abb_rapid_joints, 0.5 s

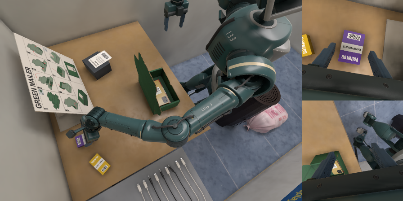R joints 88 47 -70 123 -74 101 -46, 340 -143 222, -9 12 -99, -82 -57 1, 82. L joints 82 49 -99 55 -111 54 -126, 637 506 48, 40 30 -87, 60 -80 0, 75. Torso joints 425. Base. Camera 352 570 766, 2 -41 -91, -97 -21 7
T_ROB_R: MoveAbsJ [88.0,47.1,-69.8,122.9,-73.7,100.6,-46.5], vmax, fine, tool0;
T_ROB_R: g_MoveTo 81.6;
T_ROB_L: MoveAbsJ [81.8,49.5,-98.9,55.3,-110.5,54.1,-126.2], vmax, fine, tool0;
T_ROB_L: g_MoveTo 74.7;
Set_torso [425.4];
Set_base [0.0,0.0,0.0];

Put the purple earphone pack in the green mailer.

T_ROB_L: MoveAbsJ [77.9,45.5,-98.4,47.1,-108.6,49.9,-129.5], vmax, fine, tool0;
T_ROB_L: g_MoveTo 36.4;
Set_base [0.1,-0.1,0.0];
